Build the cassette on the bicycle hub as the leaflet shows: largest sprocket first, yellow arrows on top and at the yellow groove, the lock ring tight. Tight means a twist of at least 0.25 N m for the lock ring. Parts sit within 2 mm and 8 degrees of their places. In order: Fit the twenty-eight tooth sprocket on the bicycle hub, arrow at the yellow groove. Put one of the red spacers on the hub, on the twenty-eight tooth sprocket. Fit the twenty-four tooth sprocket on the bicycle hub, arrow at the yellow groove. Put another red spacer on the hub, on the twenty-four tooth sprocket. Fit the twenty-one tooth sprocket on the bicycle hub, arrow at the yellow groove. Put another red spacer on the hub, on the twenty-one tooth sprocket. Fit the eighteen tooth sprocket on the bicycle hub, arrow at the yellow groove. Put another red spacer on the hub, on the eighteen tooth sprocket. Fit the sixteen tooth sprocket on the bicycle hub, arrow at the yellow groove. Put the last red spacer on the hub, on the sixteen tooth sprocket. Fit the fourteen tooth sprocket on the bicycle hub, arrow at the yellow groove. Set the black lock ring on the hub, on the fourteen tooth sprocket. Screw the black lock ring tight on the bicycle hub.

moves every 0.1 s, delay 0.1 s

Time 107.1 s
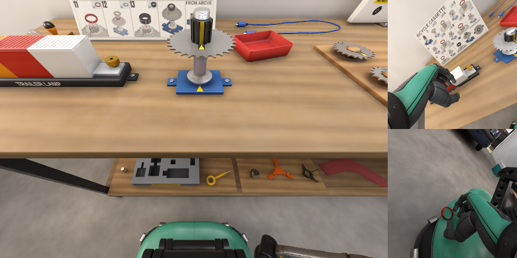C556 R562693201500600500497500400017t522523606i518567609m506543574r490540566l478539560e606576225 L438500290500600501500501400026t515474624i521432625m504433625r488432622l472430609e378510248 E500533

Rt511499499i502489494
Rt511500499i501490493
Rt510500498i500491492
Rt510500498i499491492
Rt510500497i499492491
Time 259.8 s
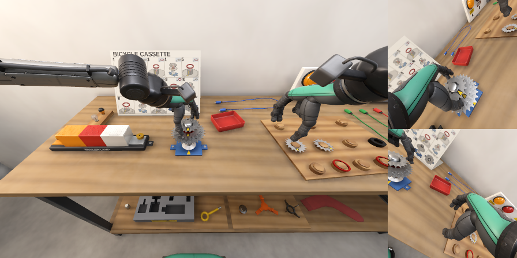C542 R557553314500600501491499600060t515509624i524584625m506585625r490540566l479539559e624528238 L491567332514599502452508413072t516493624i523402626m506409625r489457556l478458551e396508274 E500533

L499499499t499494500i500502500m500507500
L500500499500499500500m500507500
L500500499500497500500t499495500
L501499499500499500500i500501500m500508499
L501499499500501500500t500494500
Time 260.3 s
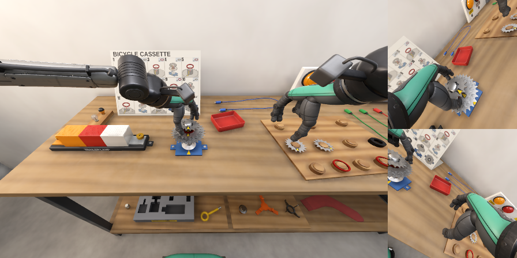C542 R557553314500600501491499600060t515509624i524584625m506585625r490540566l479539559e624528238 L491567332514599502452508413066t516489624i523404626m506411626r489457556l478458551e395508274 E500533

hold
L500501500t500494500i500501500
L499501501t500496500i500502500
L499501500
L500501500t500495499i500504500m500504500
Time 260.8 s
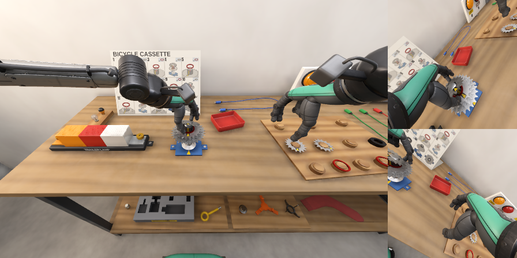C542 R557553314500600501491499600060t515509624i524584625m506585625r490540566l479539559e624528238 L491567332514599501451508413055t516482624i523406626m506418625r489457556l478458551e395509274 E500533

L500502500
hold
Lt500497500i500503500m500504500
Lt500497500m500504500
Li500503499m500504499
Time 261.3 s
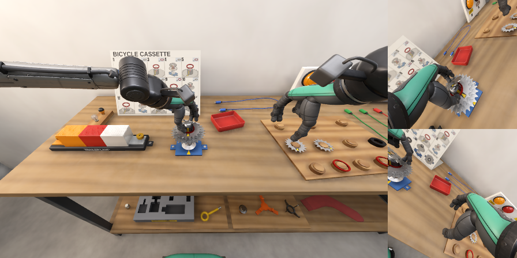C542 R557553314500600501491499600060t515509624i524584625m506585625r490540566l479539559e624528238 L491567332514599501451508413046t516477624i523410626m506421625r489457556l478458551e395509274 E500533

Lt500496499i501503499m500505499
hold
Lt500495499i500503500m500505500
Lt500495499
Lt500494499i500502500
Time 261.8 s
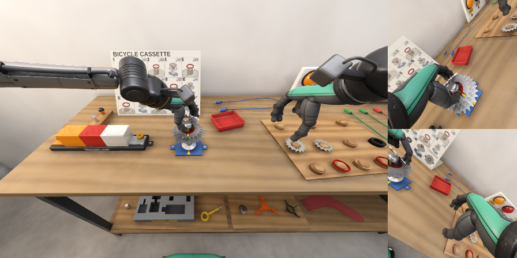C542 R557553314500600501491499600060t515509624i524584625m506585625r490540566l479539559e624528238 L491567332514599501451508413041t516475623i524415625m506425625r489457556l478458551e395509274 E500533

Li500502500m500504499
Lm500505499
Lt500493499
Li500501500
hold
Li500501500
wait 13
L500501500
L500502500
hold
hold
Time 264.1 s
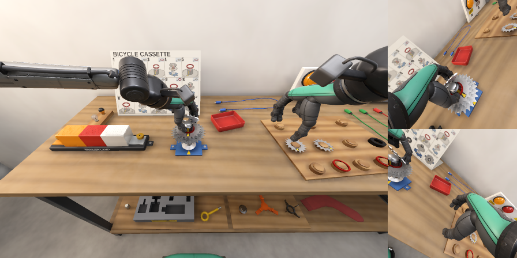C542 R557553314500600501491499600060t515509624i524584625m506585625r490540566l479539559e624528238 L491567332514599502451509413039t516475624i523417626m506425625r489457556l478458551e395509275 E500533

hold
Lt500497500m500502500
Lt500499500i500499500m500500501
Lt500501500m500499500
Lt500502500i500498500m500498500
Lt500502500i500497500m500498500
Lt500503500i500497500m500497500
Lt500514500i500492500m500491499r500501504l500502503
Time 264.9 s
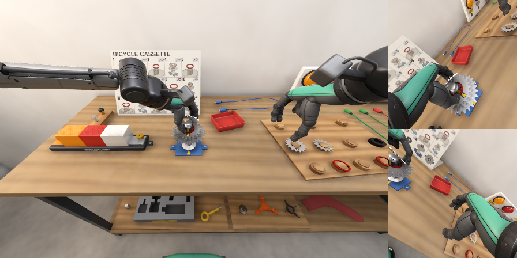C542 R557553314500600501491499600060t515509624i524584625m506585625r490540566l479539559e624528237 L491568332514599501451508413044t516477624i523415626m506422626r489457556l478458551e395509275 E500533

Lt500520500i500487500m500484499l500501503
Lt499522500i500484499m500479499r500502507l500501503
Lt500521500i500487499m500483500l501501505
Lt499516499i500492499m500491500r500500504
Lt500507499m500498500r500500502l501501504
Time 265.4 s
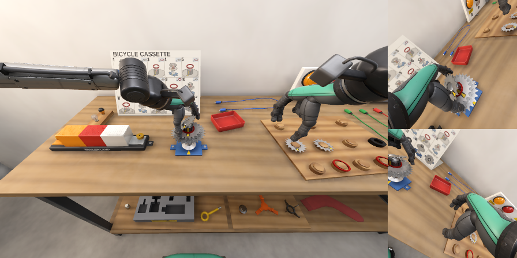C542 R557553314500600501491499600060t515509624i524584625m506585625r490540566l479539559e624528238 L491568332514599501451508413092t515505625i524396625m506399625r490460563l478460556e395509275 E500533

Lt500501500i500501500r500500502l501501503
Lt500498501i500502501l500500501
Li500502500r500500502l500500501
Lt500499500i500501500
hold
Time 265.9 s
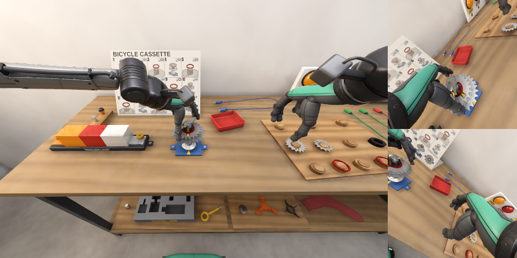C542 R557553314500600501491499600060t515509624i524584625m506585625r490540566l479539559e624528238 L491568332514599501451508413094t515507624i523398625m506399625r490459566l478461559e395509275 E500533

hold
hold
hold
L499499501496501495500
L498498501492502489500
L496497502490503486500
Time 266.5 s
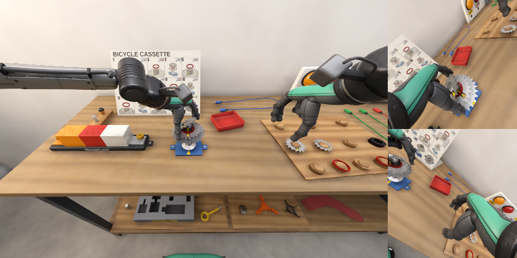C542 R557553314500600501491499600060t515509624i524584625m506585625r490540566l479539559e624528238 L491568332518598498451507413094t515508624i523399626m506399625r490459566l478461559e395510274 E500533

L495496503490503486500
L496497503490503486500
L497497502489503486500
L497497502489503486500
L497497502490502487500
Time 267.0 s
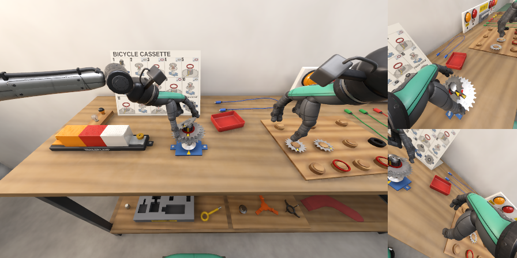C542 R557553314500600501491499600060t515509624i524584625m506585625r490540566l479539559e624528238 L490566333541589480448505415094t515508624i523399626m506399625r490459566l478461559e389519272 E500533

L498499501494502492500
hold
L500499500500500499500
hold
hold
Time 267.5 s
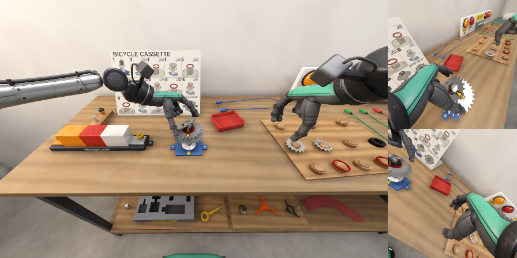C542 R557553314500600501491499600060t515509624i524584625m506585625r490540566l479539559e624528238 L489565333549583473447504415094t515508624i523399626m506399625r490459566l478461559e387524272 E500533

hold
L499501501
L499501502
L499501502
hold
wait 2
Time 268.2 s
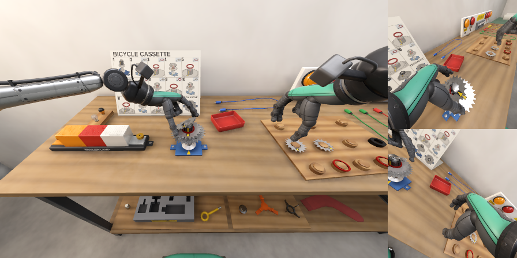C542 R557553314500600501491499600060t515509624i524584625m506585625r490540566l479539559e624528238 L489566334549583473447504415094t515508624i523399626m506399625r490459566l478461559e388524272 E500533

Lt500494500i500505500m500506500
hold
Lt500494500m500506500
Lt500495500i501503499m500506500
Lt500494500i500504500m500506500
Lt500494500i500505500m500505500
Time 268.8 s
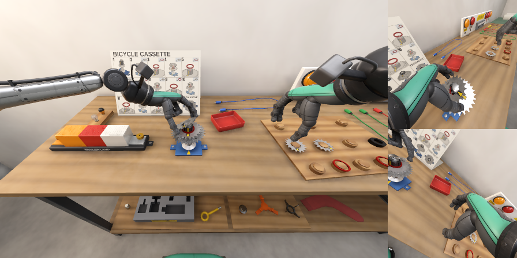C542 R557553314500600501491499600060t515509624i524584625m506585625r490540566l479539559e624528238 L489566334549583473447504415078t515500624i524406625m506407625r490459566l478461559e388524272 E500533

Lt500494500i500506500m500505500
Lt500499500m500501500
Li501500500
Lt500494500i500501500m500502500r500500499
Lt500489500i499503500m500504500r500500497l501500497
hold
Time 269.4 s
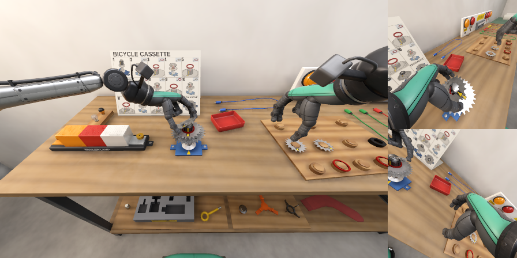C542 R557553314500600501491499600060t515509624i524584625m506585625r490540566l479539559e624528238 L489566334549583473447504415072t515497624i524410625m506410625r490459566l478461559e388524272 E500533

Lt500490500i500505500m500506500r500500497
Li500506501r500500497l501499498
Ll501499498
Lt500492500i500505500m500508499r500500497l500500498
Lr500500497l500500498
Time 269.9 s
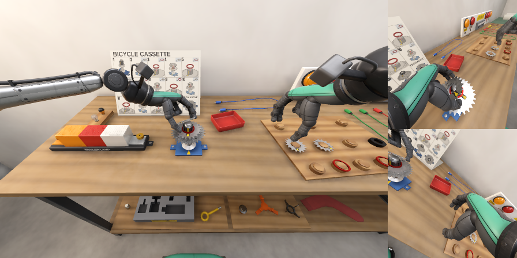C542 R557553314500600501491499600060t515509624i524584625m506585625r490540566l479539559e624528238 L489566334549583473447504415062t515490624i524414626m506412625r490459562l479460556e388524272 E500533

L500499499501500503500l500500498
L501497498504499507500r500499497l500499498
L502495498507498511500e505480501
L503495498509498512500e507475500
L504495497509498512500t501492500r500499498l500499498e507479501
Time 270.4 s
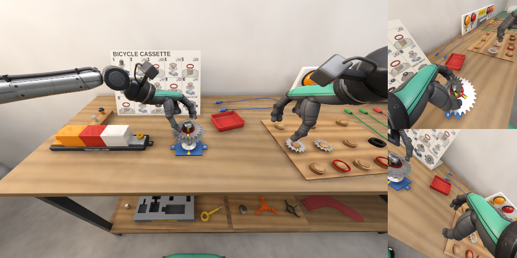C542 R557553314500600501491499600060t515509624i524584625m506585625r490540566l479539559e624528237 L489565333543588478448504415062t515490624i524414625m506413625r490459558l478459553e389520272 E500533

L504496497509498512500e509481502
L504496497508498513500
L503497497508498513500
L504496497509498512500
L504497496509498512500
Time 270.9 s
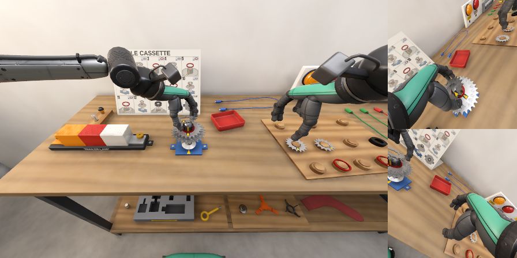C542 R557552313500600501491499600060t515509624i524584625m506585625r490540566l479539559e624528237 L490563332523597492450505414062t516490624i524414625m506413625r490458556l478458551e393509273 E500533

L504497496509497512500
L504498496508498512500
L504498498506498510500
L502499499
hold
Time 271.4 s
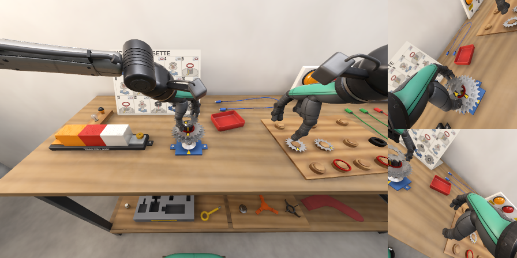C542 R557552313500600501491499600060t515509624i524584625m506585625r490540566l479539559e624528238 L492562331503600507452507413062t516490624i524414625m506413625r490458556l478458551e400502275 E500533

hold
hold
hold
hold
L501501500501499500500
L502503501501498501500
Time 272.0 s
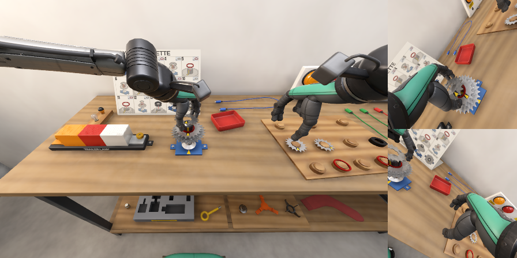C542 R557552313500600501491499600060t515509624i524584625m506585625r490540566l479539559e624528237 L492562331501600507452507413062t516490624i524414625m506413625r490458556l478458551e401502275 E500533

L502505501500498501500
L502506501
L501507500
L500506500
L500505500
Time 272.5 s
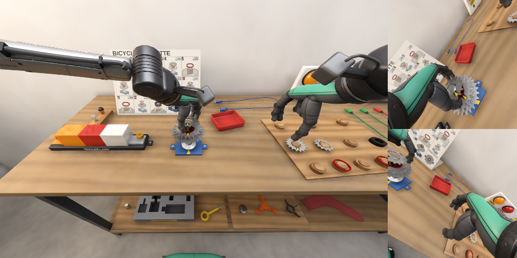C542 R557552313500600501491499600060t515509624i524584625m506585625r490540566l479539559e624528237 L492565332500600507454507412062t516490624i524414625m506413625r490458556l478458551e402502276 E500533

L500504500e501499501
L500503500e501498500
hold
hold
hold
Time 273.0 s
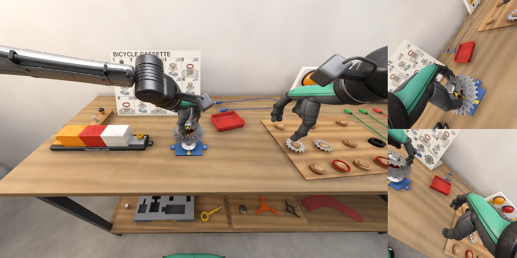C542 R557553314500600501491499600060t515509624i524584625m506585625r490540566l479539559e624528238 L492567332500600507454507412062t516490624i524414625m506413625r490458556l478458551e403502277 E500533

hold
hold
L501499500
hold
L501500500
L500501500
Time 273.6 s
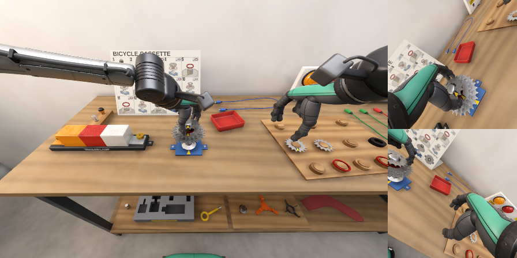C542 R557553314500600501491499600060t515509624i524584625m506585625r490540566l479539559e624528238 L493567332500600508454507412062t516490624i524414625m506413625r490458556l478458551e403502277 E500533

L500501500
L500501500
hold
L500501499
hold
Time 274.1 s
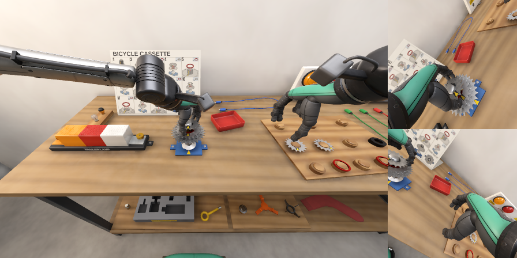C542 R557553314500600501491499600060t515509624i524584625m506585625r490540566l479539559e624528238 L493567332500600507454507412062t516490624i524414625m506413625r490458556l478458551e403503277 E500533

hold
L500500500
hold
hold
hold
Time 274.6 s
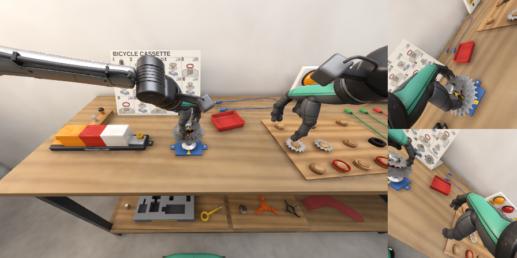C542 R557553314500600501491499600060t515509624i524584625m506585625r490540566l479539559e624528238 L493568332500600507454507412062t516490624i524414625m506413625r490458556l478458551e403503277 E500533

hold
hold
L499500500
hold
hold
Lt499493500i498504500m501507499r500499500
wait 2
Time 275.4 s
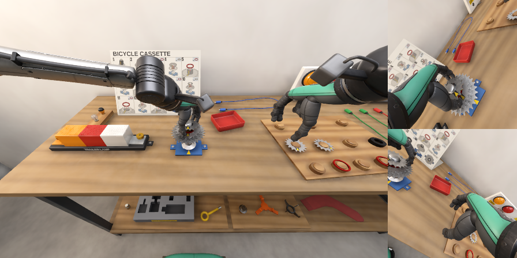C542 R557553314500600501491499600060t515509624i524584625m506585625r490540566l479539559e624528238 L493568332500600507454507412062t516490624i523414625m507413625r490457556l478458551e403503277 E500533

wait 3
Lt499503501i500501500m500501500l501500500
Lt499499501i500501500m500501500
Li500501500m500501500
Lt498499501i500501500
Lt498499501m500501500
Li500501500
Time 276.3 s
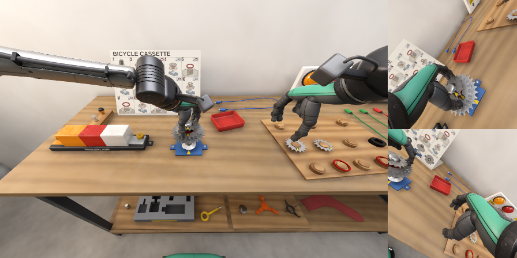C542 R557553314500600501491499600060t515509624i524584625m506585625r490540566l479539559e624528238 L493568332500600507454507412066t515493625i523414625m507412625r490457556l479458551e403503277 E500533

Lt498500501m500501500
hold
hold
hold
hold
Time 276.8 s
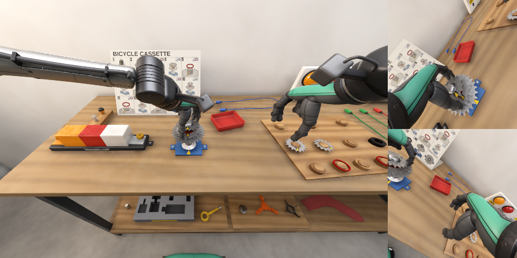C542 R557553314500600501491499600060t515509624i524584625m506585625r490540566l479539559e624528238 L493568332500600507454507412070t512497626i524413625m507411625r490457556l479458551e403503277 E500533

Lt499505499i500501500m500501500
Lt500499500i500501500m500501500
Lt500501500i500499500m500499500
Li500498500m500498500
Lt500501500i500497500m500496500
Lt500502500i500496500m500496500
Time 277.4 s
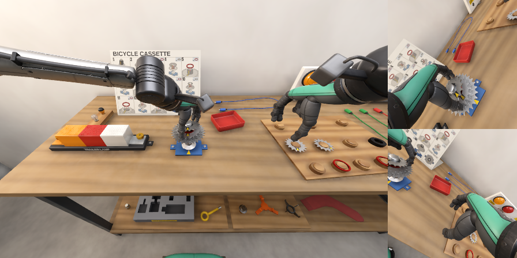C542 R557553314500600501491499600060t515509624i524584625m506585625r490540566l479539559e624528238 L493568332500600507454507412073t512499626i524412625m507411626r490457556l479458551e403503277 E500533

Lt501509498i500490500m500489500r500500503l500501503
Lt503513497i500489500r500501504
Lt504514496r500502507l501502506
Lt502506499l500501503
L500498500500499500500t500500501i500499500r500500503
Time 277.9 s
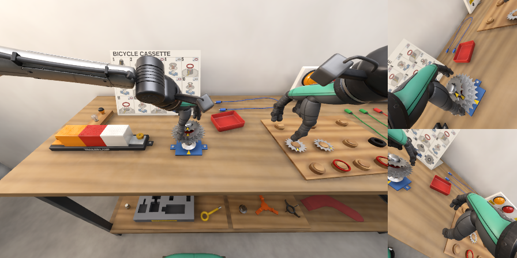C542 R557553314500600501491499600060t515509624i524584625m506585625r490540566l479539559e624528238 L493568332500600507454507412096t515511623i524400625m507399626r490458560l479460554e403503277 E500533

L500493500500497500500t500496502r500500502l500500502
L500488500500494500500t500495502r500500502
L500487500499488500500t500496501
L500488500498480499500r500500502l500500502
L500488500497474499500r500501501e520484503
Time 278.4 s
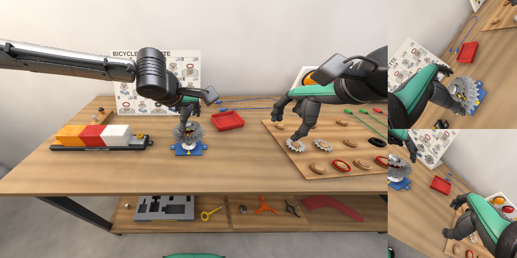C542 R557553314500600501491499600060t515509624i524584625m506585625r490540566l479539559e624528238 L492564332500600507462506408095t515509624i524399625m507399626r490459565l479460558e404501277 E500533

L499489500497471499500e522483503
L497493499497474499500e520487503
L496498498498480499500
L497501498499489500500l501501500
hold
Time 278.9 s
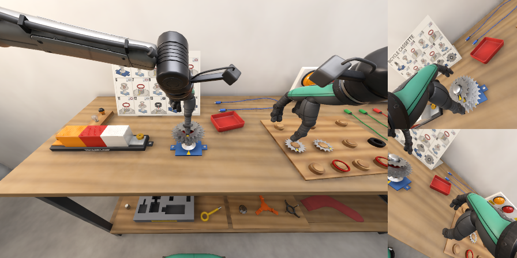C542 R557553314500600501491499600060t515509624i524584625m506585625r490540566l479539559e624528238 L492561332501600502504502400094t515507624i524399625m507399626r490460566l478460559e413495279 E500533

hold
hold
Lt500494500i500506500m499505500
Lt500488500i500512500m499511500
Lt500488500i500512500m500511500
Lt500489500i500511500m500512500
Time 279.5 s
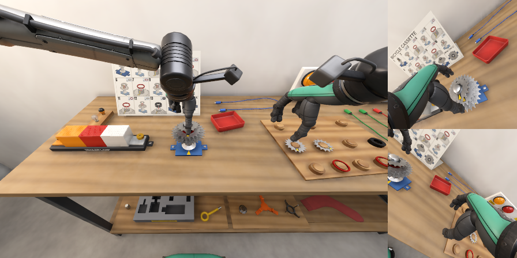C542 R557553314500600501491499600060t515509624i524584625m506585625r490540566l479539559e624528238 L491561332500600501508501400083t515502625i524405626m506404626r490460566l479461559e414495279 E500533

Lt500488500i500512500m500512500
Lt500494500i500510500m500511500
Lt500496500i500504500m500505500
Lt500497500i500502500m500504500
Li500501500m500502500
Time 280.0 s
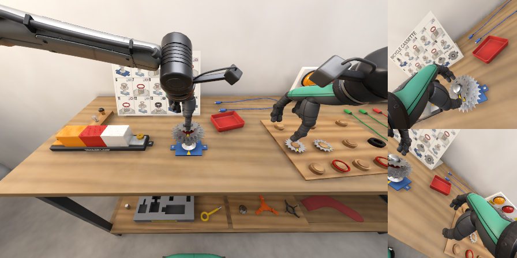C542 R557553314500600501491499600060t515509624i524584625m506585625r490540566l479539559e624528238 L492561332500600501508501400053t515488624i524421626m506420626r490460566l479461559e414495279 E500533

Lt500501500i500501500m500501500
Lt500494499i500505499m500504499r500499499
Lt500498500i500501500m500500499r500499500
Lt500494500i500502500m500502500
Lt500501500i500498500m500498500r500500501
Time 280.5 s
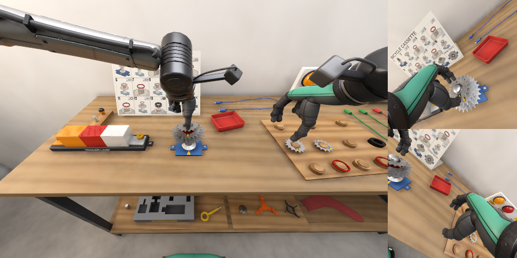C542 R557553314500600501491499600060t515509624i524584625m506585625r490540566l479539559e624528238 L491561332500600501508501400045t515483624i524424625m506424625r490460565l479461559e414495279 E500533

Lt500501500
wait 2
L500501500
L500503500
L500504500
L500503500
L500503500
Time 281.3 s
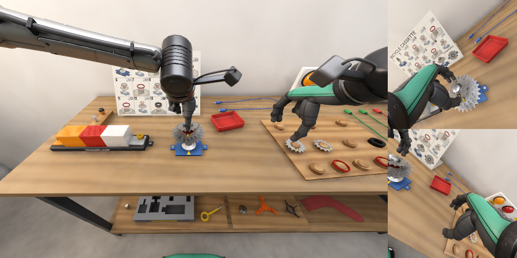C542 R557553314500600501491499600060t515509624i524584625m506585625r490540566l479539559e624528238 L491562332500600501508501400047t515484624i524422625m506422625r490460566l479461559e414495279 E500533

L500503500
L500504500
L500504500
L500504500
L500504500t500498500
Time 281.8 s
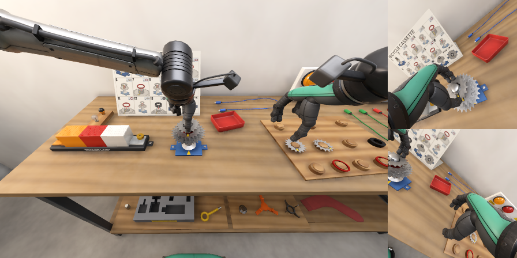C542 R557553314500600501491499600060t515509624i524584625m506585625r490540566l479539559e624528238 L491564332500600501508501400048t515486624i524422625m506422625r490460566l479461559e414496280 E500533

hold
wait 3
Lt500501500
hold
hold
L500490499t500506500i500494500m500494500
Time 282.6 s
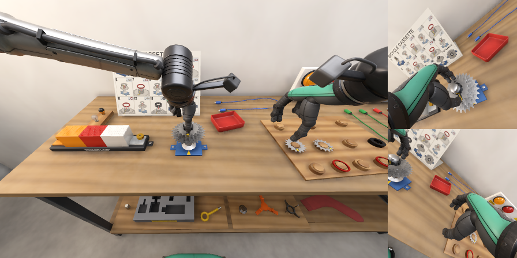C542 R557553314500600501491499600060t515509624i524584625m506585625r490540566l479539559e624528238 L492565332500600501508501400047t515484624i524422625m506422625r490460566l479461559e414496280 E500533

L499481498t500511500i500488500m500489500
L493472494t500516500i500484500m500484500e491490488
L484471488t500515500i500485500m500485500e482490482
L469478478500503500500i500491500e465497474
L455490470500506500500m500496500e449508467
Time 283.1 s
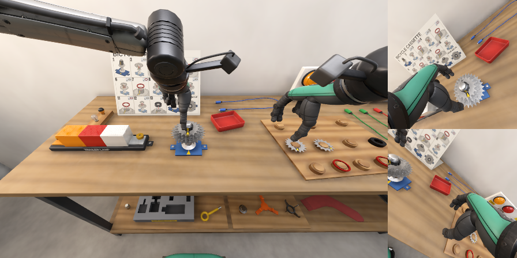C542 R557553314500600501491499600060t515509624i524584625m506585625r490540566l479539559e624528237 L487554328500600502507502400082t515501624i524404625m506405625r490460566l479461559e410493275 E500533

L444498470499508500500e440521460
L438500476499509500500e440531453
L436501484499509501500
L437500489500508501500
L442500492499507501500
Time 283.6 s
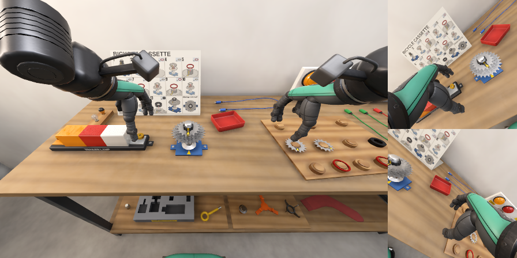C542 R557553314500600501491499600060t515509624i524584625m506585625r490540566l479539559e624528238 L459552316501600502493502400086t515504624i524403625m506403625r490460566l479461559e382504254 E500533

L450500493499507501500
L461500494499506501500
L471500496500504500500
L484500498
L494500499
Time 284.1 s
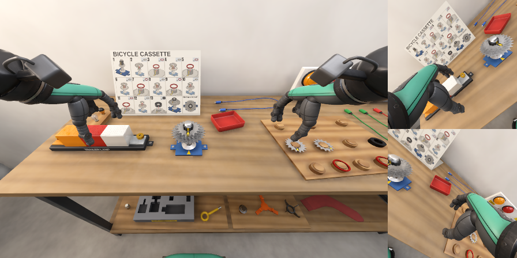C542 R557553314500600501491499600060t515509624i524584625m506585625r490540566l479539559e624528238 L437553313501600502483502401086t515504624i524403625m506403625r490460566l479461559e370525235 E500533

hold
hold
B500499500
B499494500
B497487500
